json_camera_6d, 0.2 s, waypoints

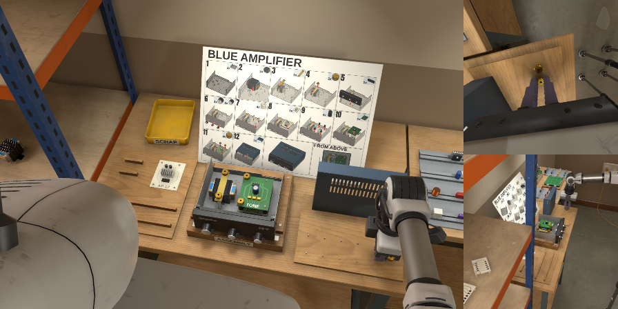R 323 212 1015, 4 63 77, -21 76 -61, 13. Base. Camera 961, -4 -63 -77
{"arm": {"position": [0.323, 0.212, 1.015], "rotation": [0.976, 0.137, -0.168, -0.212, 0.763, -0.611], "gripper": 0.013}, "base": [0.000, 0.000, 0.000]}

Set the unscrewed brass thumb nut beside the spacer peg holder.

{"arm": {"position": [0.324, 0.212, 1.015], "rotation": [0.977, 0.135, -0.167, -0.211, 0.763, -0.611], "gripper": 0.023}, "base": [0.000, 0.000, 0.000]}
